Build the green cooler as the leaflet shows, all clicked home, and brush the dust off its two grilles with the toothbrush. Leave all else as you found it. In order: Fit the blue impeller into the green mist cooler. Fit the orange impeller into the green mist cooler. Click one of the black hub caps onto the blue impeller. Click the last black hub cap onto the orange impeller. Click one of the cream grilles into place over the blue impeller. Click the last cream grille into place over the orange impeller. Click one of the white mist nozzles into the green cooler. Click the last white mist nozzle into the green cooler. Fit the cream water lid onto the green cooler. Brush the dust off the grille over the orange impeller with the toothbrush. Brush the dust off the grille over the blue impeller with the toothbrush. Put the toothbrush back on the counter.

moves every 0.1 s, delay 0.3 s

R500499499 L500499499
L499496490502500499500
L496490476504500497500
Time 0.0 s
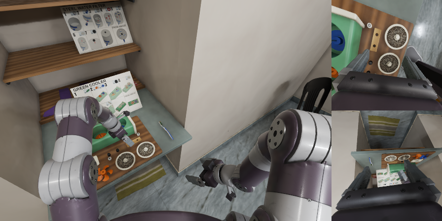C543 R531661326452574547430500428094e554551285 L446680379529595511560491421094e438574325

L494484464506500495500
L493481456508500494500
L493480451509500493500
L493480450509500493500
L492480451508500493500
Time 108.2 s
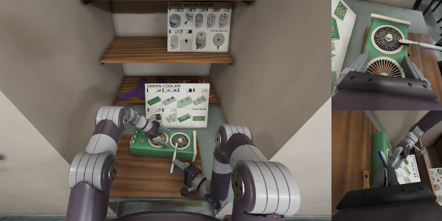C543 R509673341436522573497404527010e549594317 L503680378575565489487499401089e456592336

R503500480
R507500489
R511500510
R507500501
R501500484
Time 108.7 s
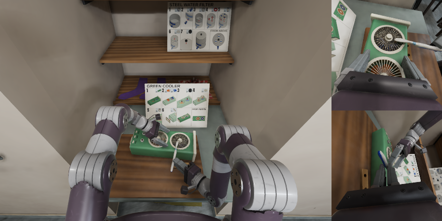C543 R510674343436522574497403526011e549596318 L503680378575565489487499401090e455592336

R501500494
R503500513
R501500503
R498500484
R500501494
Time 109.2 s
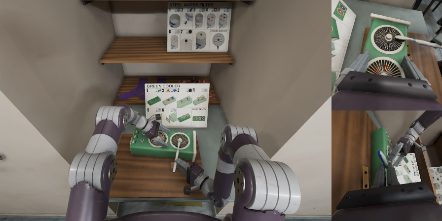C543 R513674344436522573497404526011e553596318 L503680378575565489487499401089e455592336

R504500513
R506500502
R505500483
R508500495
R511500516
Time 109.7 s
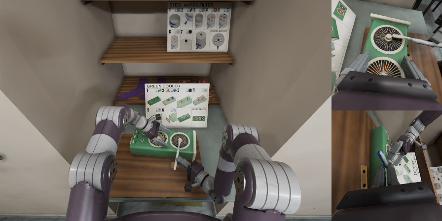C543 R514674346436522573497404526011e554595318 L503680378575565489487499401090e455592336

R506500502
R497499477
R490495478
R485490494
R476492507
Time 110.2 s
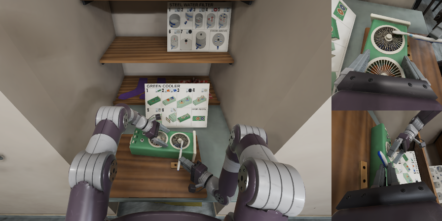C543 R517674343436522573497403526011e559595317 L502680378575566489487499401090e455592336

R470498512
R475505510
R486509508
R499507520
R508503537
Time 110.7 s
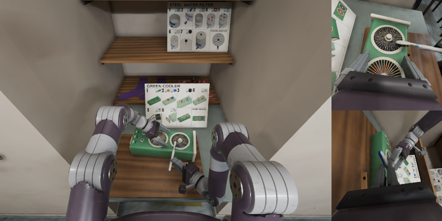C543 R506672344436523573497404527010e546593318 L503680378575565489487499401090e455592336

R512501547
R511500541499500499500
R503500507
R494500470
R490500451
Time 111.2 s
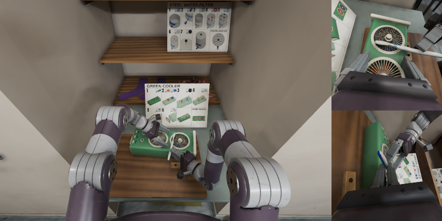C543 R508675362435522573497404526011e546594322 L503680378575565489487499401090e455592336

R491500455
R500500490
R509501527
R515501546
R515500541
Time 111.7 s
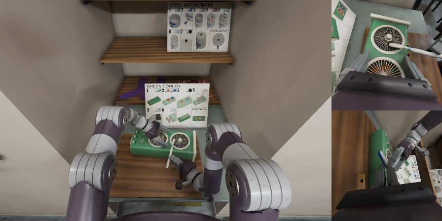C543 R505674347436522574497403526011e542595320 L503680378575565489487499401089e455592336

R506499505
R496499466
R492500445
R492500449
R500500488
